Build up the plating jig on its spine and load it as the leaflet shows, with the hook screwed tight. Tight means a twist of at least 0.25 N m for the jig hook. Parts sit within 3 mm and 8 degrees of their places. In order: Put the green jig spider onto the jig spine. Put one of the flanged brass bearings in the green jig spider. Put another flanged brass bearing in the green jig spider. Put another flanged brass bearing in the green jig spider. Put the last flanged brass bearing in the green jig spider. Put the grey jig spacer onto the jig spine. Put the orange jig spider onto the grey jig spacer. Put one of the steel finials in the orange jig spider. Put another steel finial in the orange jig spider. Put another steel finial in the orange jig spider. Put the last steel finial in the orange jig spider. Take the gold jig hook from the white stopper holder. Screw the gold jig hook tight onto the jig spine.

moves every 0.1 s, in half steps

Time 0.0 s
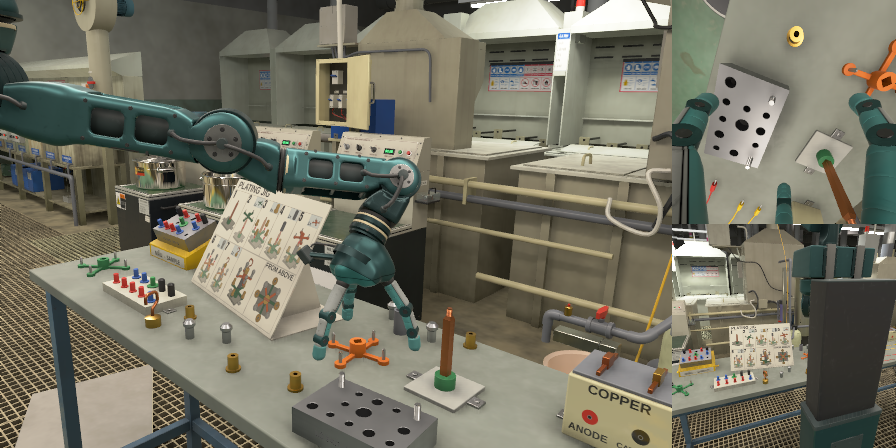C514 R511594446500600500573500568148t500416653i573542653m427542653e460520452

hold
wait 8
R500498500500498500500
R504494499500490500500t500506500i495497500m505497500
R510486499500482500500t500512500i490494500m510494500
R514480500500474500500t500511500i490494500m510494500e499512506
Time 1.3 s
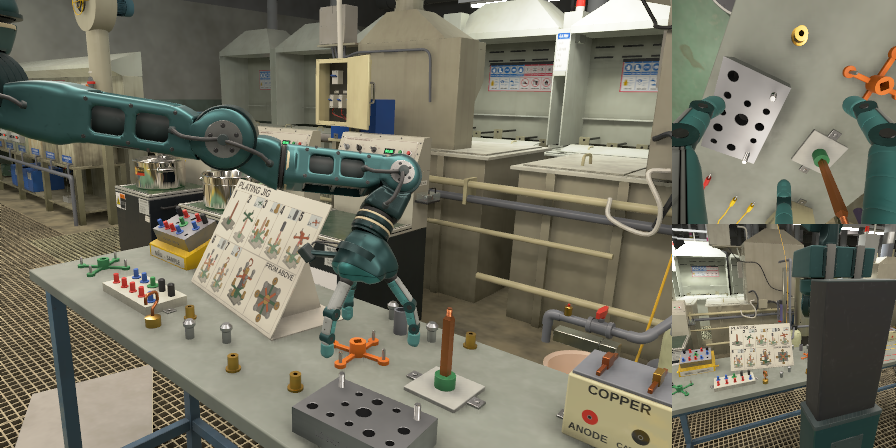C514 R512592446500600500567500574133t500425653i565538653m435538653e460519452

R518476498500468500500t500509500i491495500m509495500e491528505
R518474498500466500500t500506500i491495500m509495500
R518468498500464500500t500505500i491495500m509495500
R518462500500464500500t500505500i491495500m509495500
R518458500500466500500t500507500i491495500m509495500
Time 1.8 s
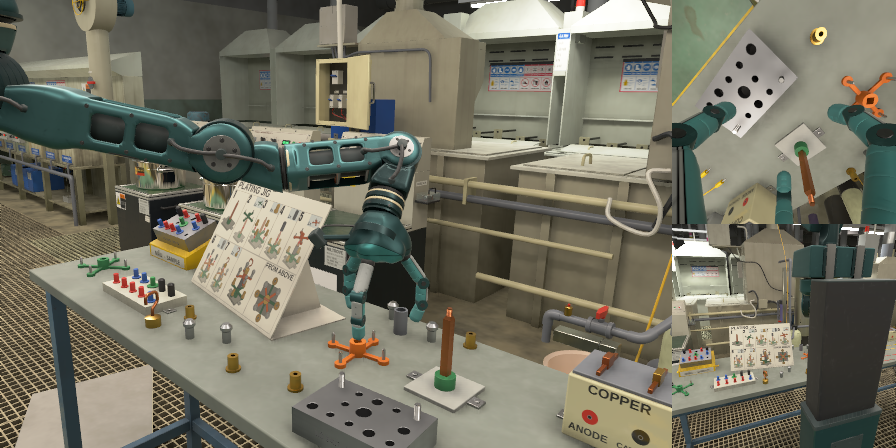C514 R517584446499600500540500592106t500435653i552530653m448530653e459524454

R520452501500466498500t500508500i490494500m510494500
R520448501500466498500t500508500i490494500m510494500
R520446501498466500500t500508500i490494500m510494500
R520440503498466500500t500508500i490494500m510494500
R518438502500464500500t500508500i489494500m511494500
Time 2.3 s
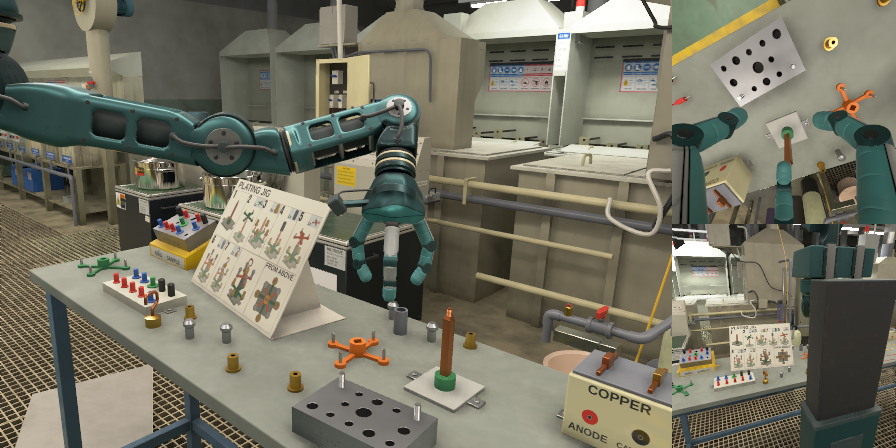C514 R522569446500600500510500600074t500448653i537521653m463521653e459522455

R516436502500464500500t500510500i489494500m511494500
R516434500500466500500t500512500i495497500m505497500
R516436502500466500500t500512500i496498500m504498500
R518436502500466500500t500509499i498499499m502499499
R516442502500468500500t500507498i489493496m511493496
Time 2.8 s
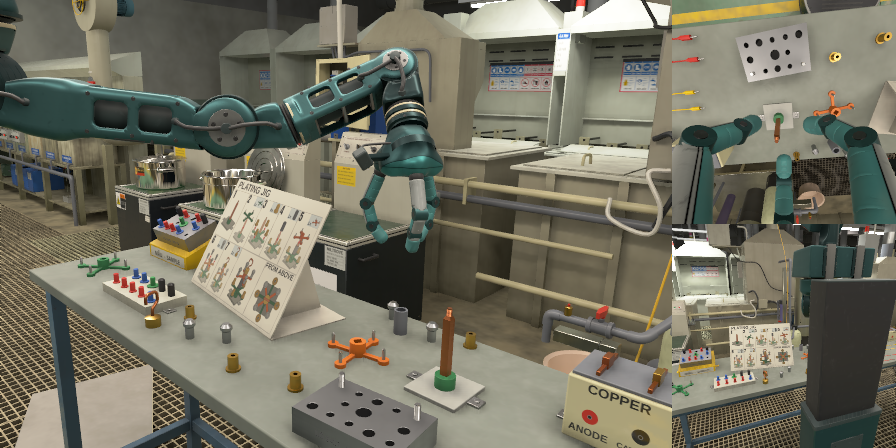C514 R527552446500600500478500598050t500464652i528516652m472516652e460515455

R512452502500476498500t500503500i499499500m501499500
R510466499500482498500t500503499i497498499m503498499
R506484501t500510498i491495497m509495497
R502494500t500501501i503502501m497502501
Rt500498501
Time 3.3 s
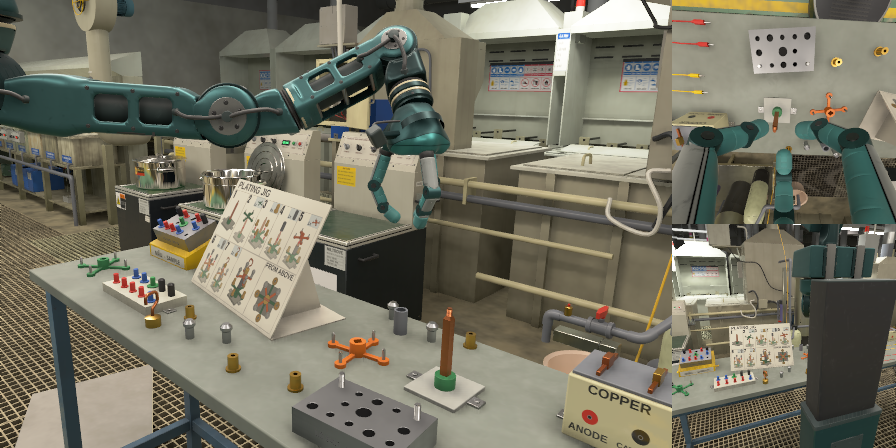C514 R528546446500600500468500595037t500471652i522513651m478513651e461511455

hold
hold
B501500503
B502500509
B503500517
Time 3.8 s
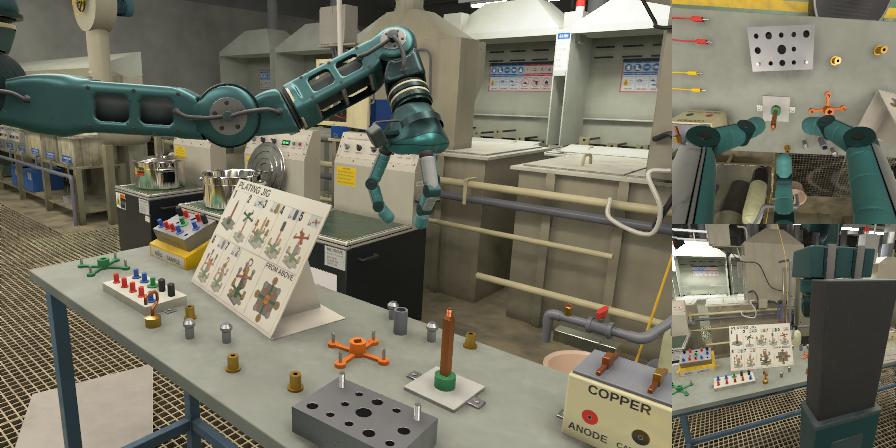C514 R528546449500600500466500594047t500468652i527516652m473516652e461511456

B504500525
R499500504 B505500532
B506500538
B507500544
R500500502 B508500550
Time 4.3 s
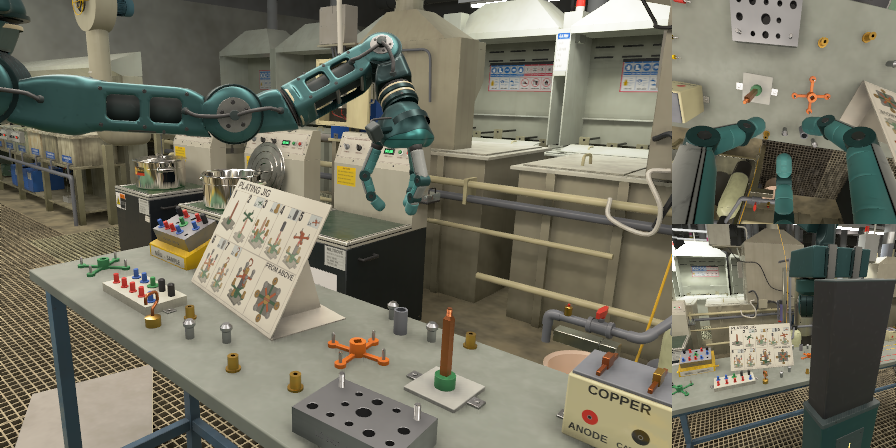C514 R526546473500600500454500589047t500468652i527516652m473516652e459511470

R500500502500498500500 B509501556
B510501561
B511501566
B512501570
R498500502 B513501574
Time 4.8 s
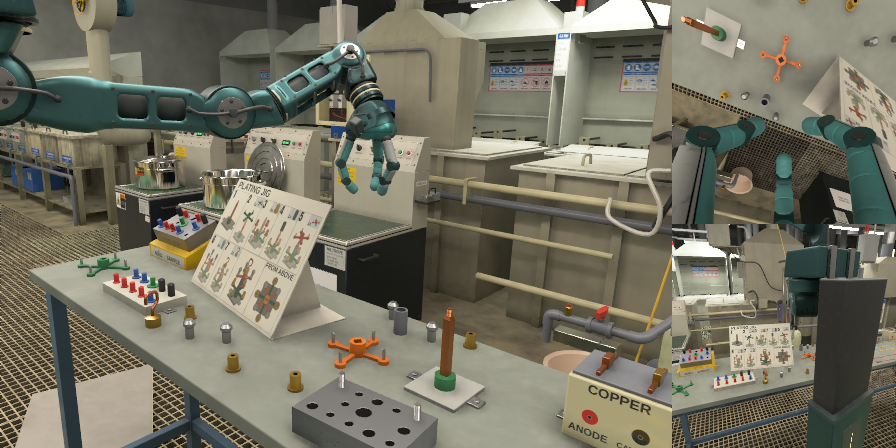C514 R515546516500600500434500575047t500468652i527516652m473516652e451512495

B513501577
B513501581
B514501584
B514501585
B514501586
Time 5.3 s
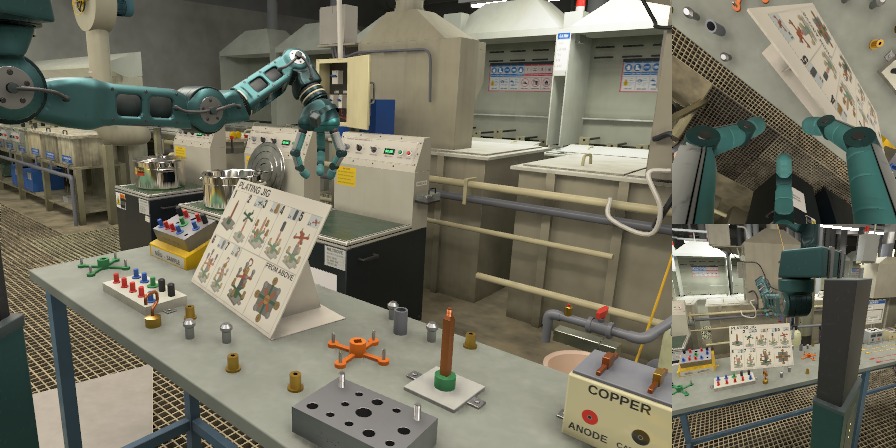C514 R487546563500600500414500552047t500468652i527516652m473516652e432512524

B514501587
R498498500 B515501588
B515501588
B515501587
B514501585
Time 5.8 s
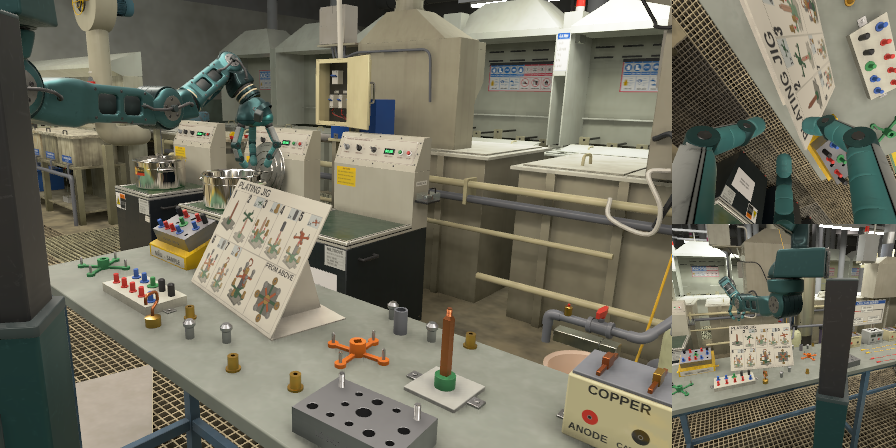C514 R443546602500600500402500522047t500468652i527516652m473516652e404512548

B513501583
B513501580
B513501577
B512501572
B511501568
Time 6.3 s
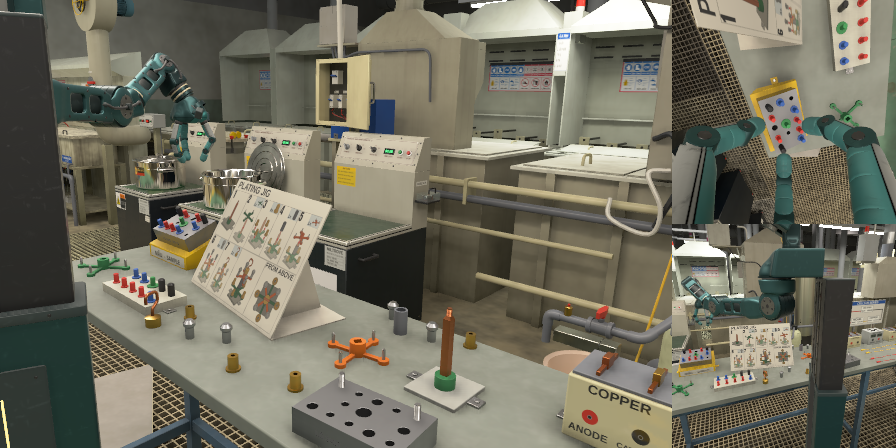C514 R396546623500600500400500494047t500468652i527516652m473516652e372512560

R502500500 B511501564
B510501559
B509501553
B508501547
R502500498 B507501540
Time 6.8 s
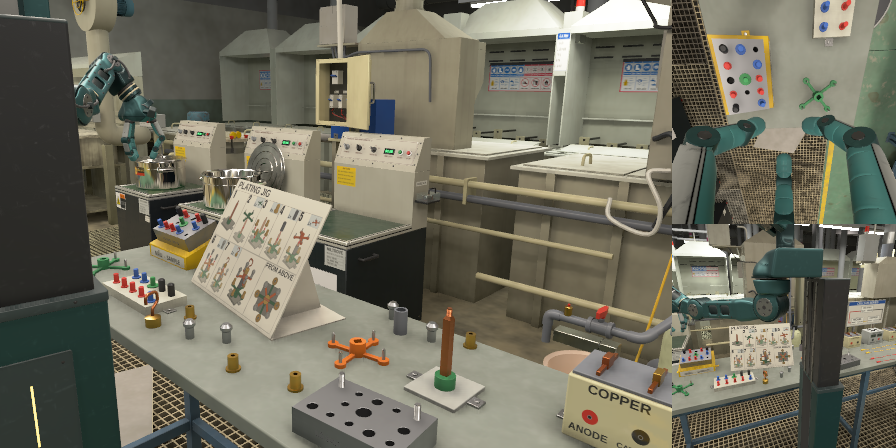C514 R360546630500600500403500474047t500468652i527516652m473516652e349511563

B506501534
B504501527
B503501521
R502498498 B502501514
R504498499 B501501507
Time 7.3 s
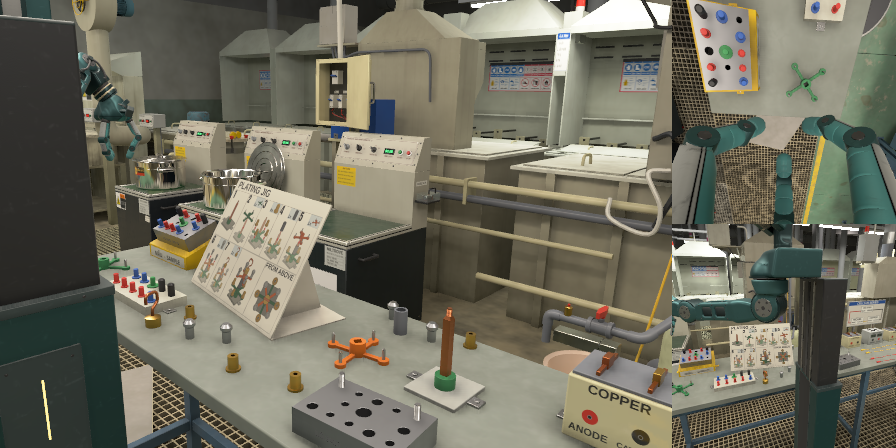C514 R346546630500600500406500467047t500468652i527516652m473516652e338512563

R504500501
hold
hold
R500500500500502500500
hold
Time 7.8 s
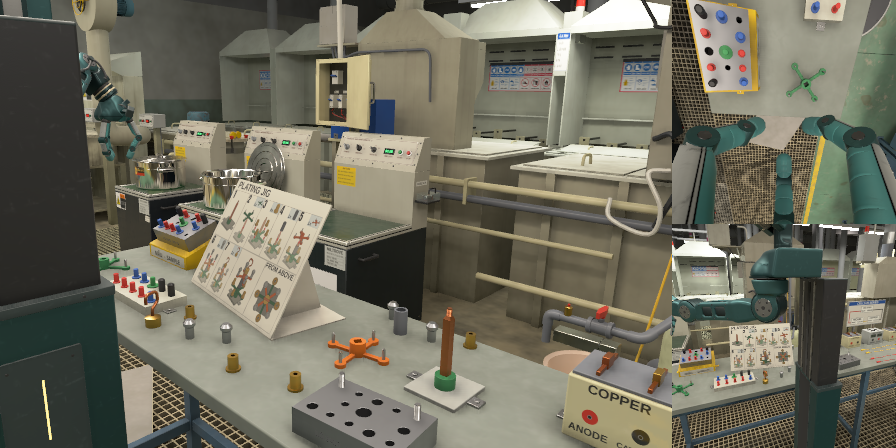C514 R346546631500600500406500467047t500468652i527516652m473516652e338511563

hold
R497516496 B500500500
R493536489
R490560485
R486578480
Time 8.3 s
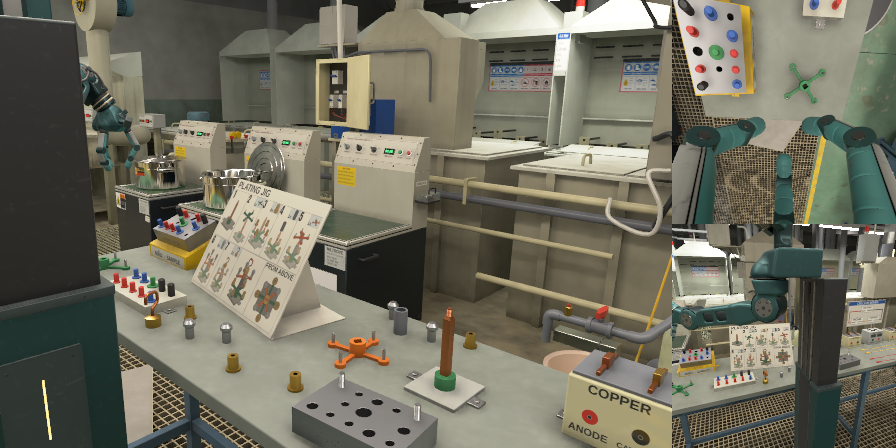C514 R345555628500600500405500467047t500468652i527516652m473516652e337519562

R483594474
R480602471
R480606471
R482606471
R482606471
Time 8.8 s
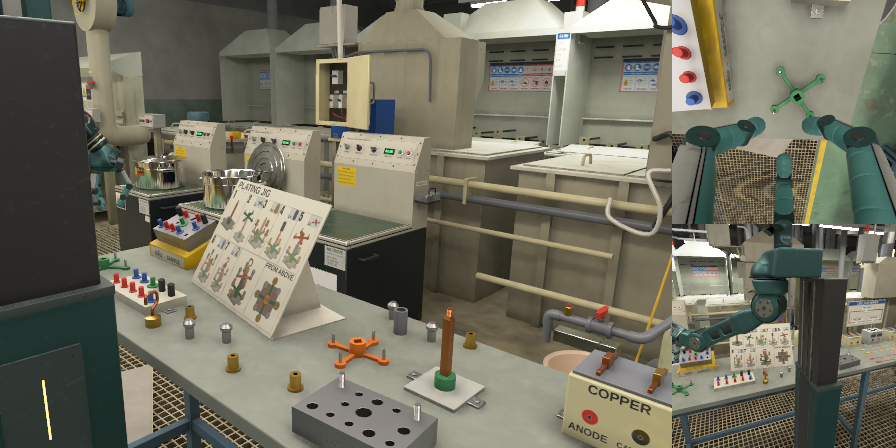C514 R340582621500600500405500467047t500468652i527516653m473516652e335541554

R482604471
R483598474
R485588476
R488568482
R492546487
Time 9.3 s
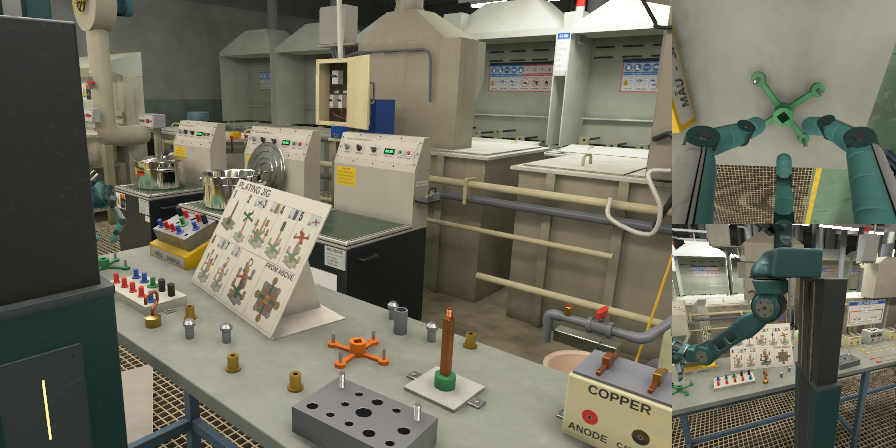C514 R336605615500600500405500467047t500468652i527516653m473516653e334554545

R495522493
hold
hold
hold
R503514504
R507530507
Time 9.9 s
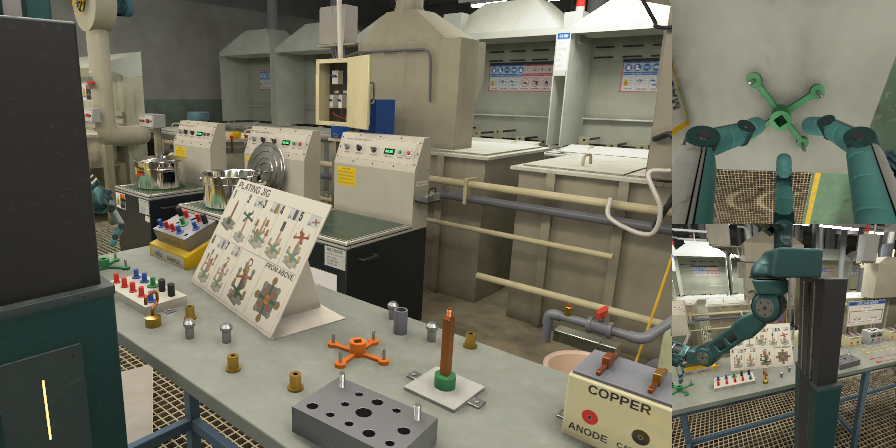C514 R336608615500600500405500467047t500468652i527516653m473516653e334555545

R505542505
R502544502t500502500i498499500m502499500
R500538500t500508500i493496500m507496500
R500526500500500500500t500511500i490494500m510494500
R500514500t500511500i491495500m509495500
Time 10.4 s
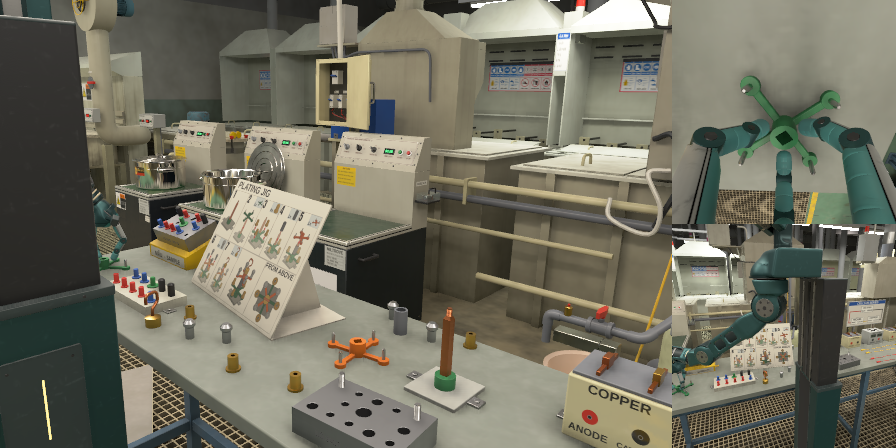C514 R336617615500600500405500467033t500475652i522513653m478513653e334554545

R500504500t500505498i493496497m507496497
Rt500511495i484491491m516491491
Rt500518490i475486484m524486484
R500496500t500519490i475485484m525486484
R500484500
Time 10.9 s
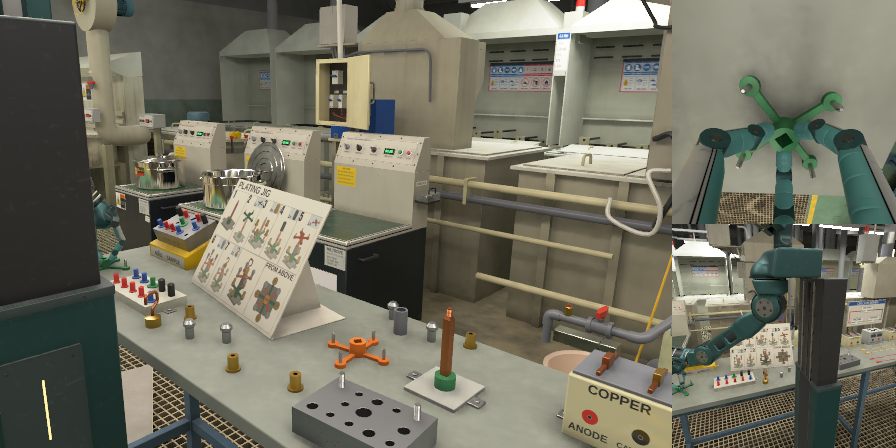C514 R337618615500600500405500467025t500479651i518510652m482510651e334554545

R504468499
R521454491
R541444479500502500500
R562444470
R578448462
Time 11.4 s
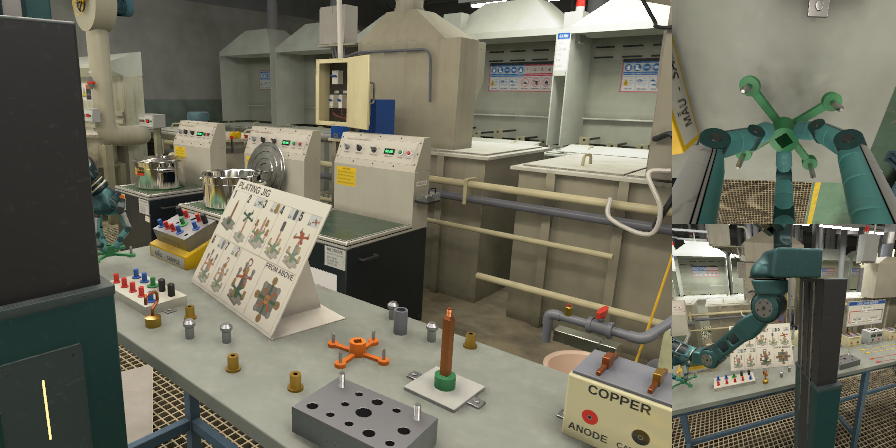C514 R344606612500600501405500468025t500479651i518510652m482510651e339560542

R586456459498502500500
R588460459
R588462457498502500500
R586464457
R580468460500502500500
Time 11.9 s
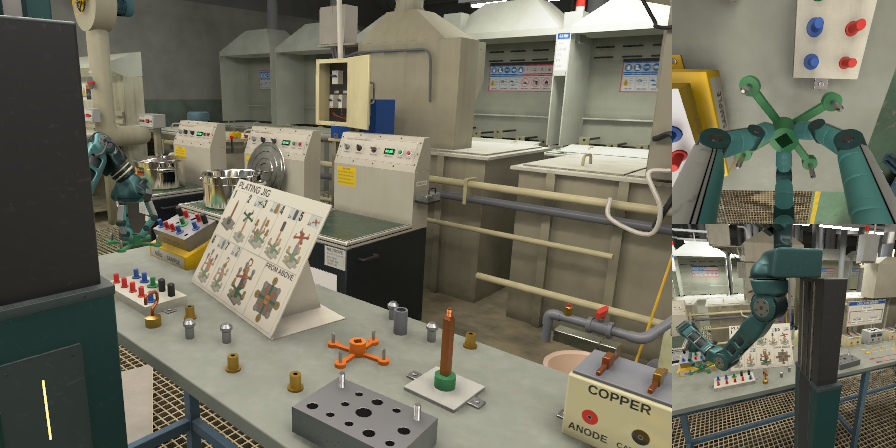C514 R367596601500600500405500469025t500479651i518510652m482510651e350566536

R571472467
R554478475
R537486483498502498500
R519494490
hold
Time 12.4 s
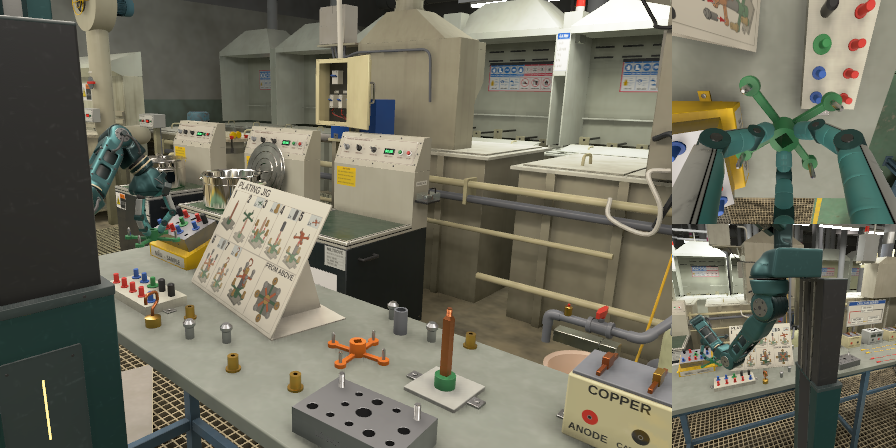C514 R380591595500600500404500471025t500479651i518510652m482510651e356568534

R500498500
hold
hold
hold
B498500500
B491500502
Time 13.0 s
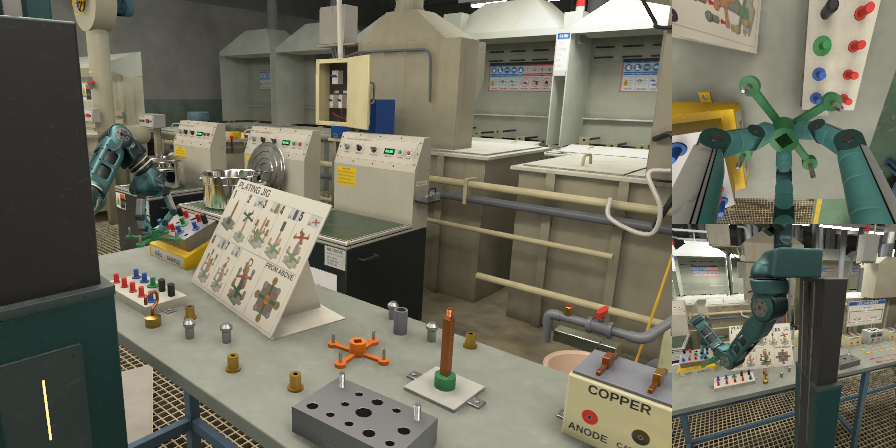C514 R380591594501600499404500471025t500479651i518510652m482510651e356568534

B481500504
B470500506
B461500509
B453499511
B446499512
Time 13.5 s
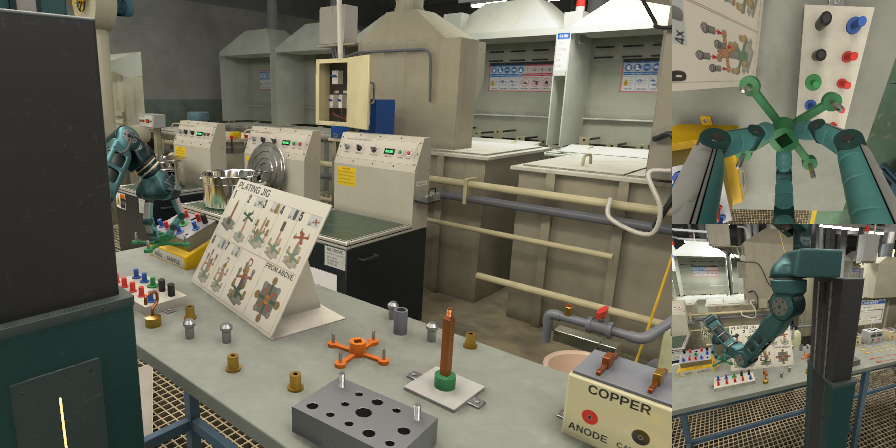C514 R390591581501600500405500468025t500479651i518510652m482510651e366568522

B439499511
B434499511
B431499512
B430499511
B429499511
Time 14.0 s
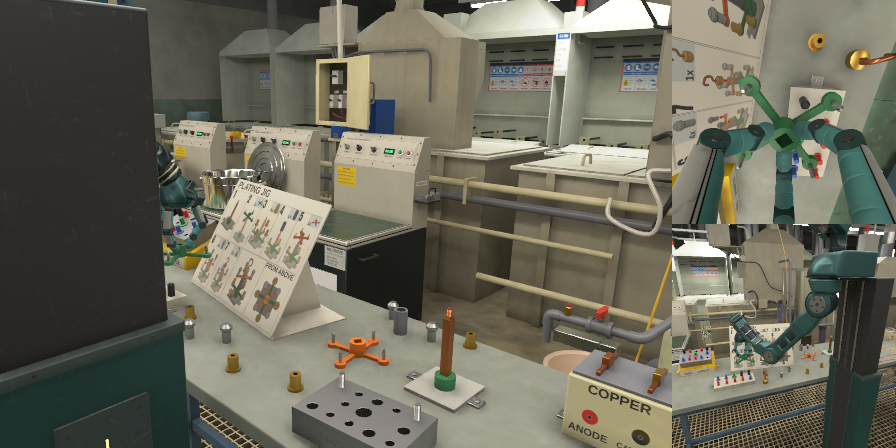C514 R410591557500600500406500465025t500479651i518510652m482510651e388568497

B430499512
B434499511
B439499510
B444499509
B451499508
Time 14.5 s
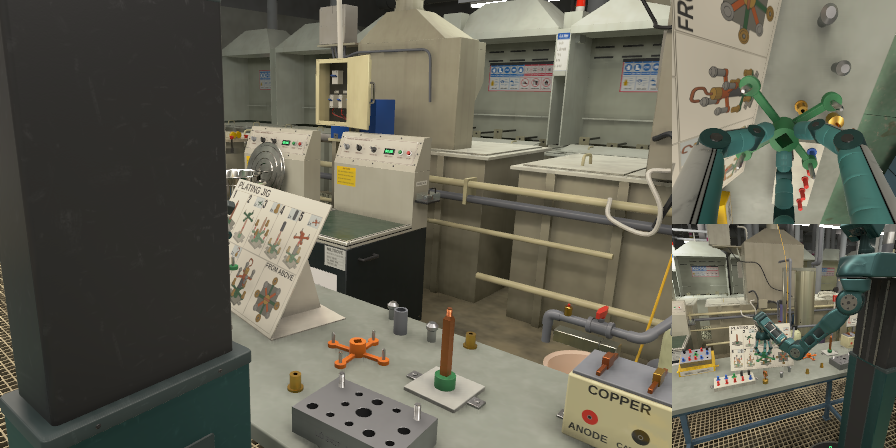C514 R429591535500600500408500461025t500479651i518510652m482510651e410568474

B459500506
B469500504
B479500504
B489500503
hold
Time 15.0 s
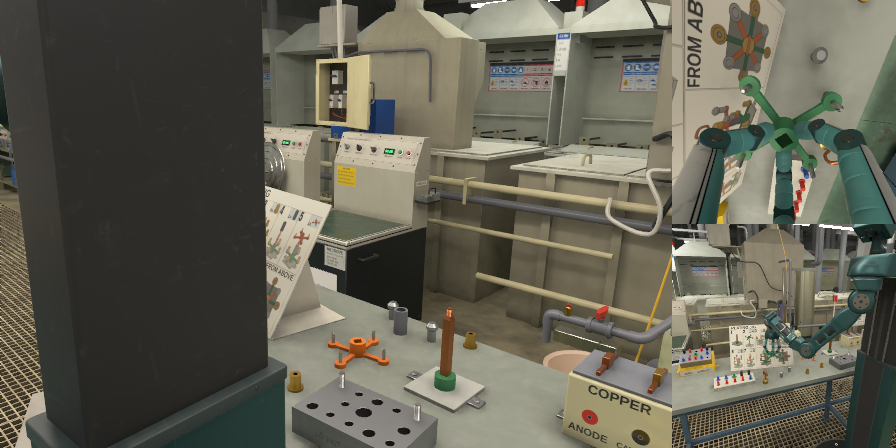C514 R437591527500600500409500459025t500479651i518510652m482510651e420568464

hold
hold
hold
hold
R514496486
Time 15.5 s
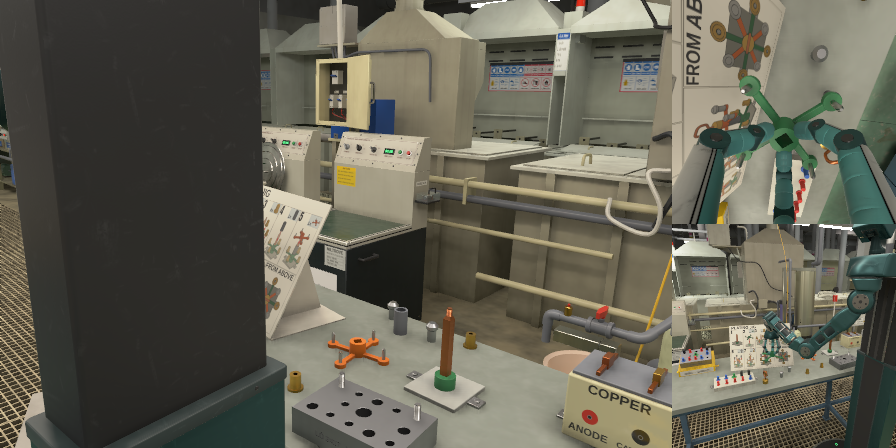C514 R437591527500600500409500459025t500479651i518510652m482510651e420568464

R528496473
R546496456502498502500
R560494441
R574492429500498500500
R580490426
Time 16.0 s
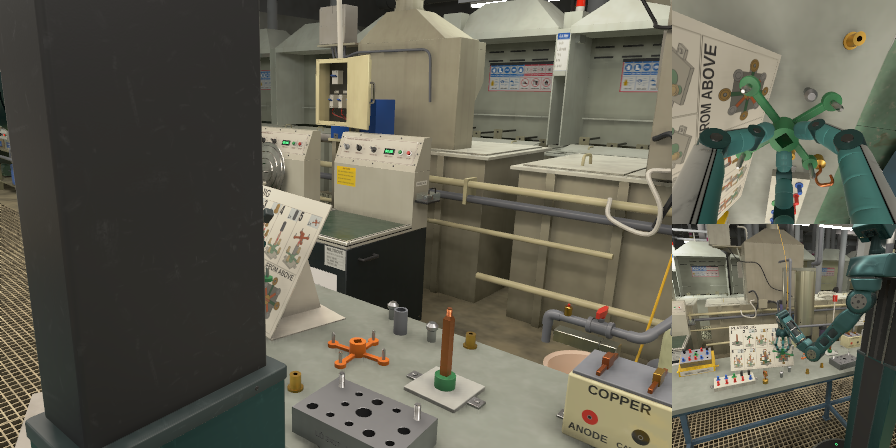C514 R452589513500600501409500458025t500479651i518510652m482510651e427573456

R583490424
R583492424
R585492424
R586492427
R590488431498506500500
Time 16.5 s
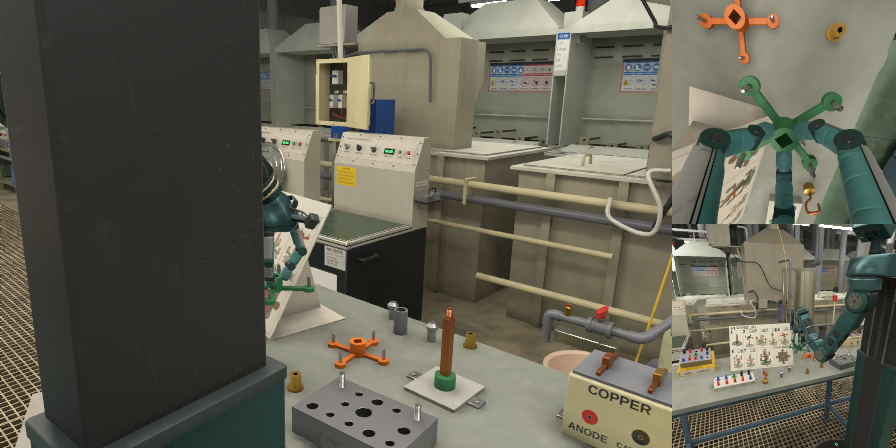C514 R474587494500600501409500458025t500479651i518510652m482510651e437578446

R591486435498512500500
R594484444500518500500
R598482448500522498500
R599476450500526498500
R599474450500528500500
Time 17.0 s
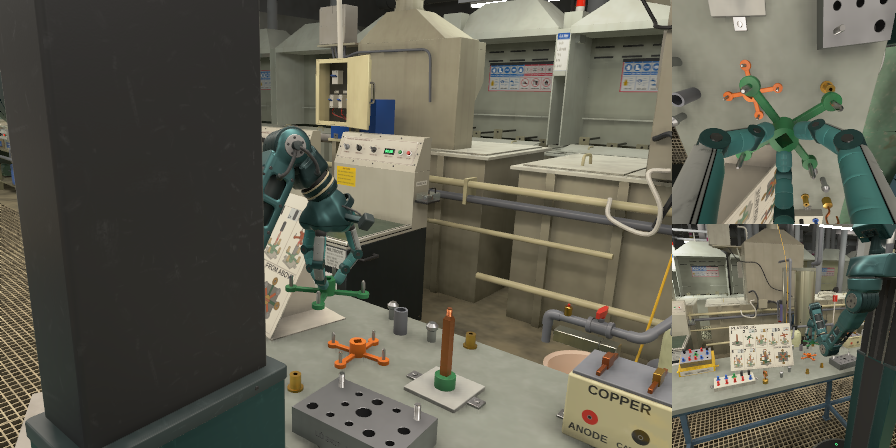C514 R500582479500600501403500476025t500479651i518510652m482510651e451575443

R599472452500530500500
R599472452498532498500
R599474454498532498500
R599476454500534498500
R601480455500534498500
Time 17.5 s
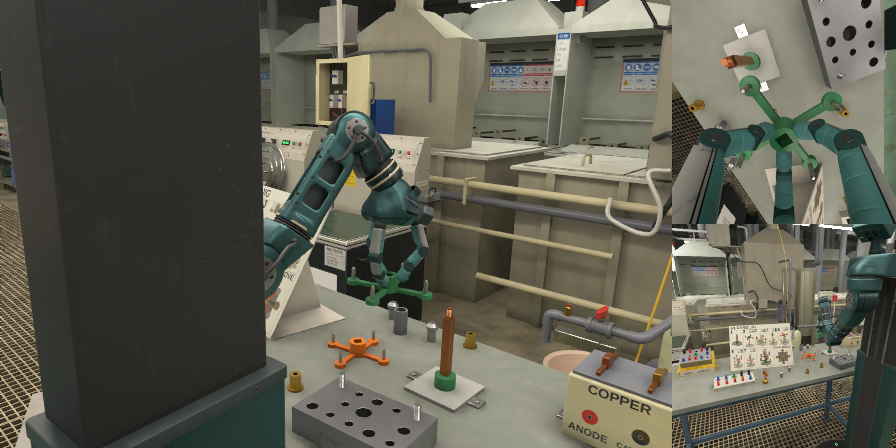C514 R526576467500600500400499506025t500479651i518510652m482510651e468565442

R600486457500534498500
R593496464500530498500
R582506472500526498500
R561512482498520498500
R542512489498514498500
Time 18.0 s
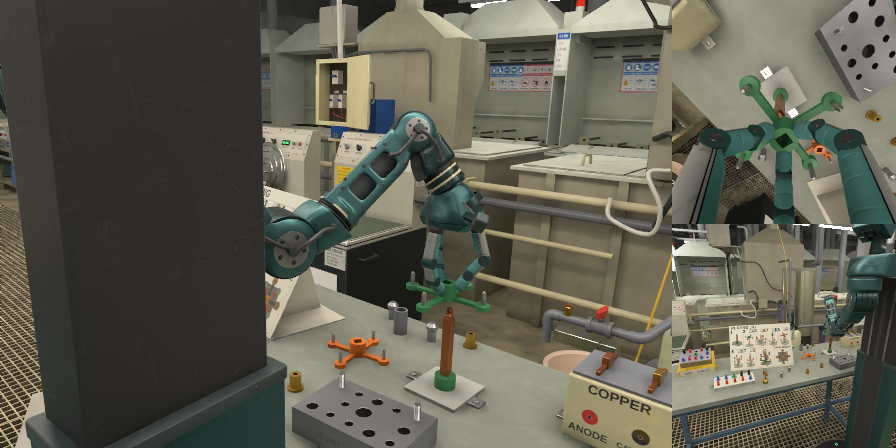C514 R547577459499600500404499529025t500479651i518510652m482510651e480555439

R521508497500508498500
hold
hold
hold
hold
hold
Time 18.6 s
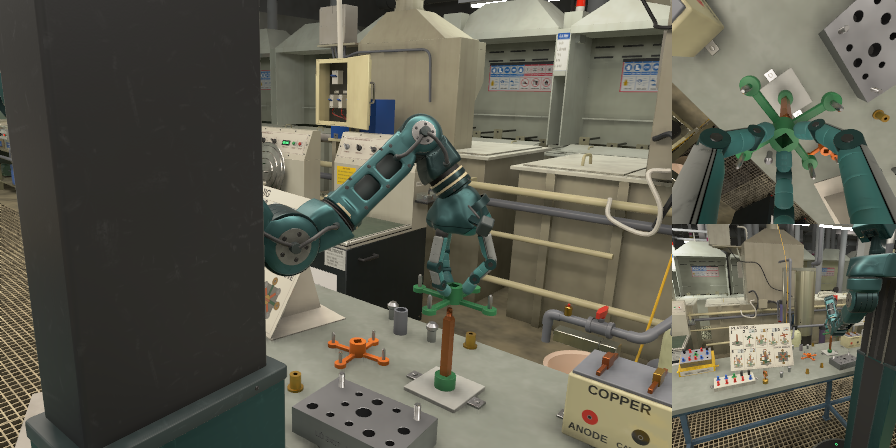C514 R549578459500600500405500531025t500479651i518510652m482510651e481554439

R496506501
R494514503500498500500
R494520503
R496522501
R498522500
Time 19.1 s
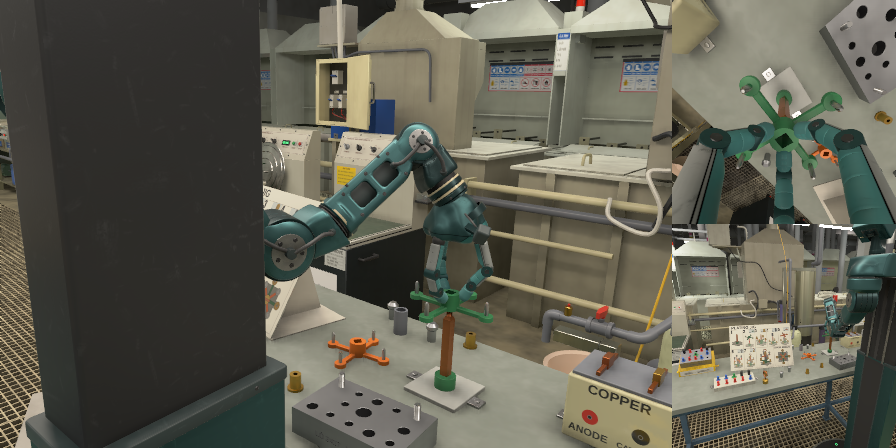C514 R548581460500600500405500531025t500479651i518510652m482510651e480556439

R500522500
R500526498
R500534498
R498548500
R498560500
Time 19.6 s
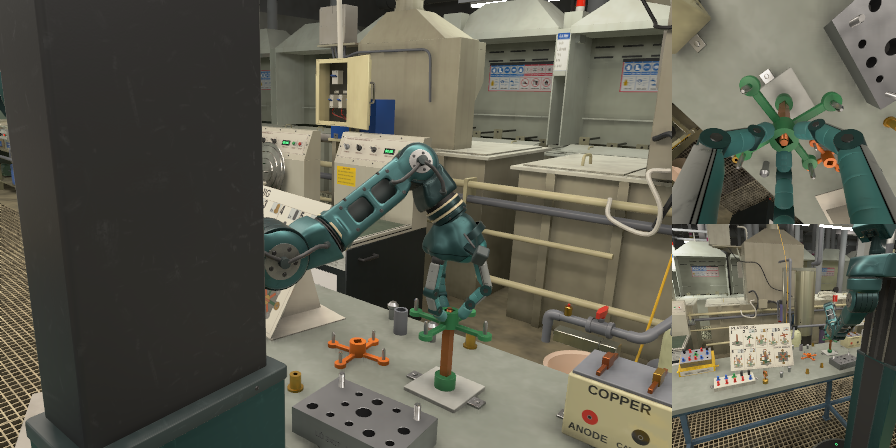C514 R548590459500600500405500531025t500479651i518510652m482510651e477559437

R500566500
R500566502
R498562500
R498556500
R498544500
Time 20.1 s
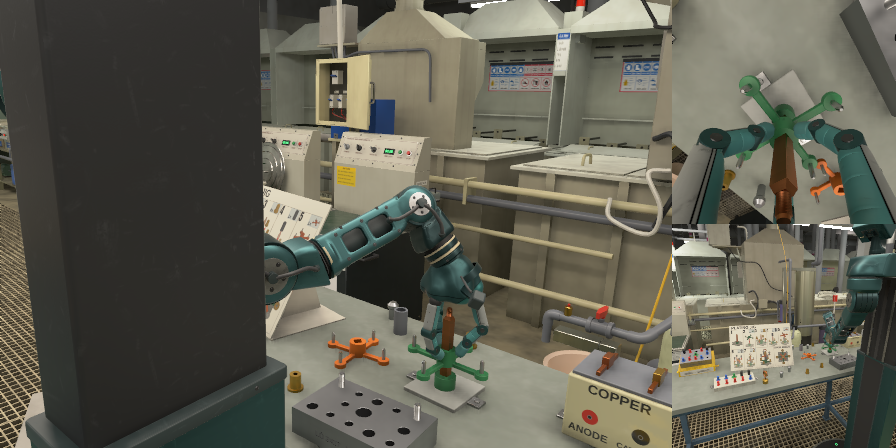C514 R548607459500600500405500531025t500479651i518510652m482510651e474564436

R500530502
R500514502
hold
Ri476485484m524486486
hold
R498504500t500514493i481488489m518489490
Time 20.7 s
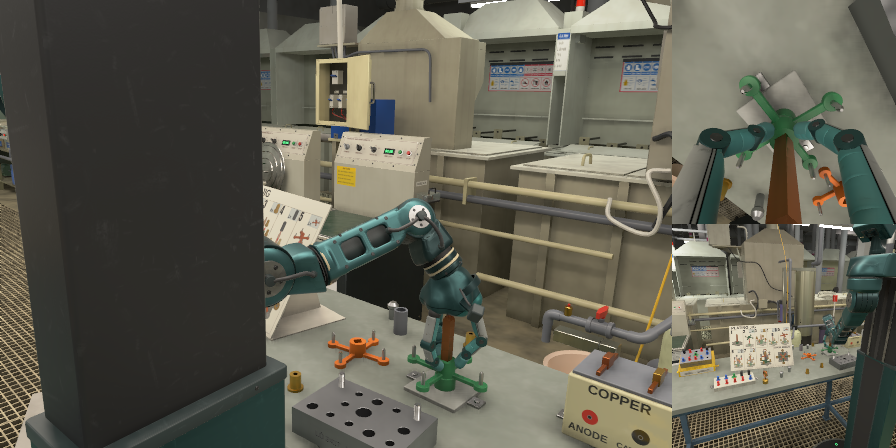C514 R548611459500600500405500530025t500479651i518510651m482510651e473564435

Rt500505498i493496497m506496497
Rt500499500i501500500m499500500
Rt500499500
Rt500499500i501501500m499501500
Rt500498500i502501500m498501500
R500500500t500494500i506503500m494503500
Rt500491500i507504500m493504500
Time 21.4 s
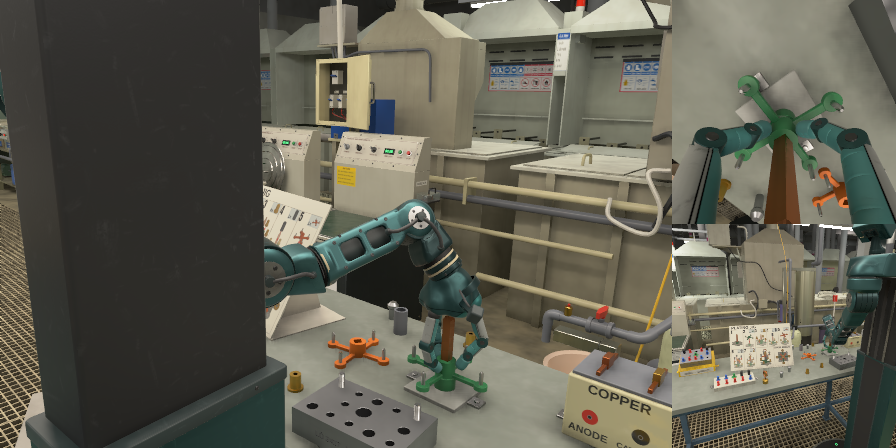C514 R548611460500600500405500530034t500474651i522512652m478512652e473565435

Rt500494501
Ri503502501m497502501
R500498500
R500484500498500500500
R500466500
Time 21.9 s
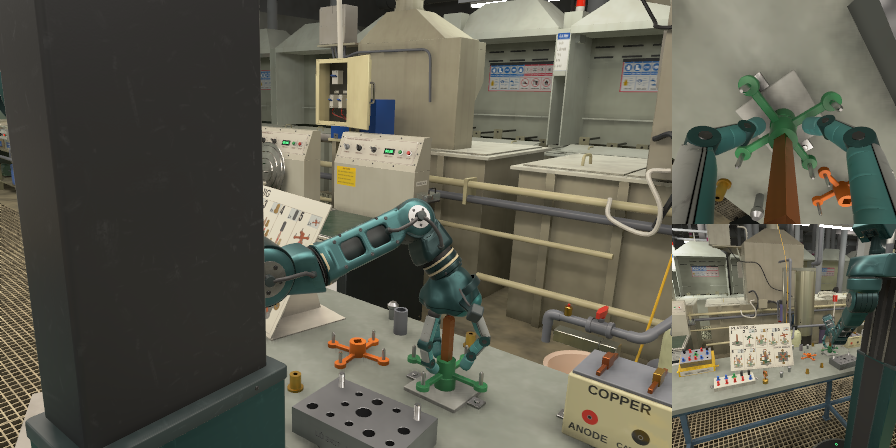C514 R548610459500600500405500530047t500468652i527516653m473516653e473564435

R500442500
R500424500
R500408500
R498404500t500503500i497498500m503498500
R486416496t500505500i495497500m505497500
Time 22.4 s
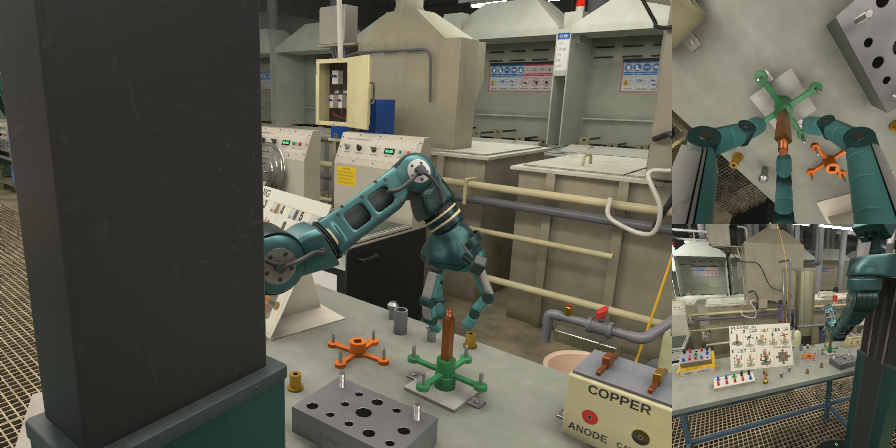C514 R548590459501600500405501531045t500469652i527515653m473515653e477560438

R469436494500500502500
R441468492t500503499i495497498m505497498
R416496493t500509497i489494495m511494495
R404522495t500501500i500500501m500500501
R401538499i503502502m497502502
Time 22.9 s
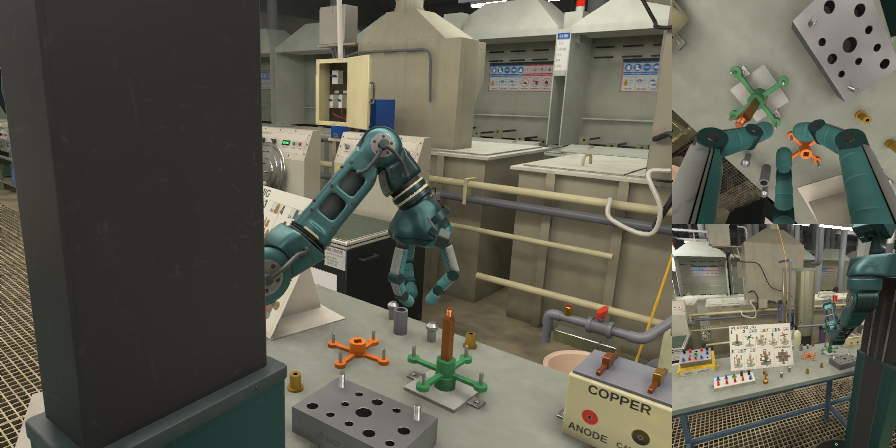C514 R531583458501600500405501530025t500478651i517510650m483510650e470566437

R405548502
R407554502
R409556502
R407556502500498502500
R409554502
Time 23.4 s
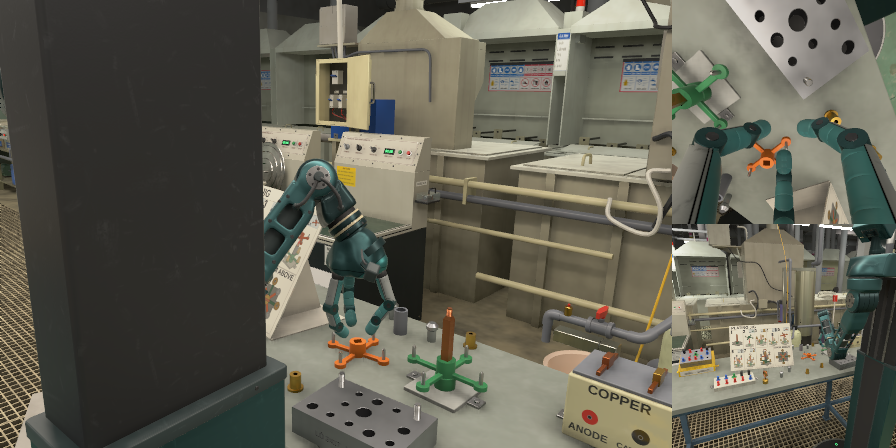C514 R507597458500600500405500530034t500475652i522513653m478513653e449580431

R411554502
R419552503
R427546503
R445536503
R462524501500498500500
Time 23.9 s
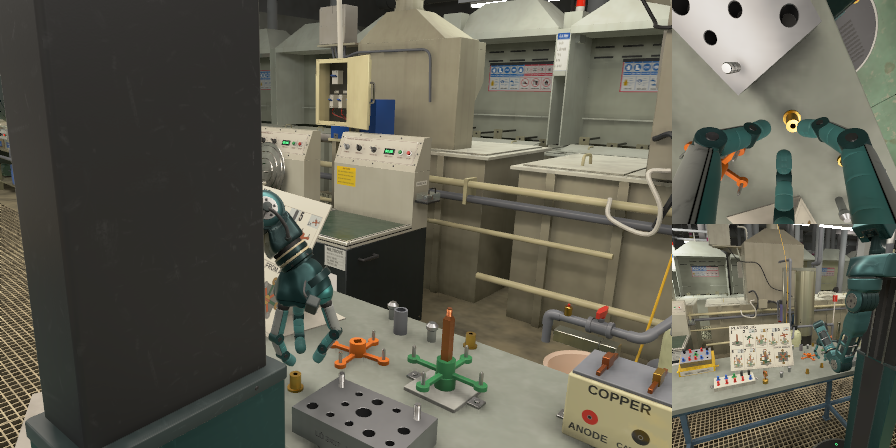C514 R487609459500600500405500530034t500475652i522513653m478513653e433586422

R482512502
R494504501
R500502500500500502500
hold
hold
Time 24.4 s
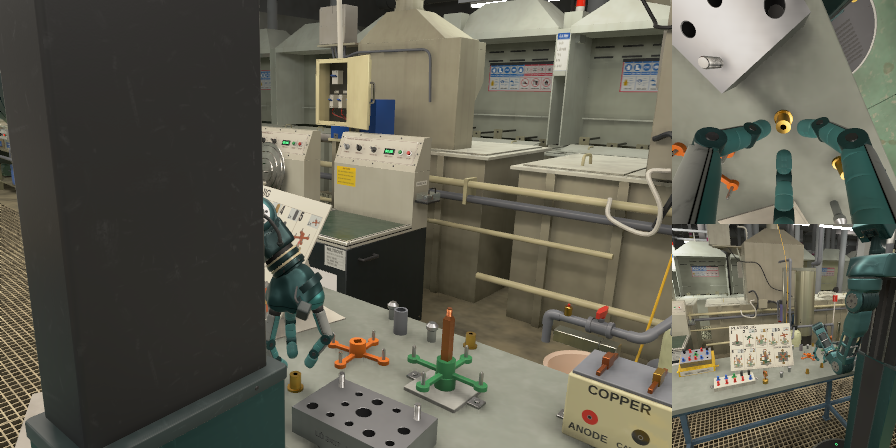C514 R484611459500600499404500529034t500475652i522513653m478513653e431587421

R500512500
R500524500
R500532500
R502532500t500502501i497498500m503498500
R500528500t500507501i492496500m508496500
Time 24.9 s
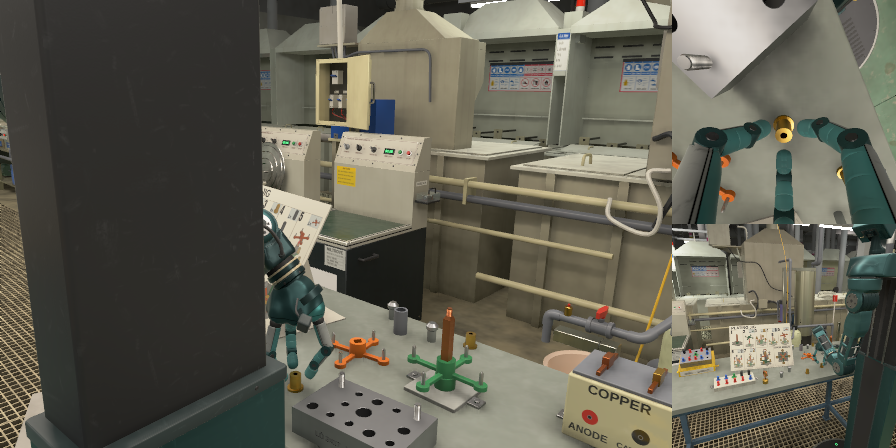C514 R484617459500600499404500529034t500475652i522513653m478512653e429587419

R500522500t500512500i489494500m511494500
R500512500t500503499i497498499m503498499
Rt500508497i491495496m509495496
Rt500512494i485491491m515491491
R500500500t500515493i481489489m519489489
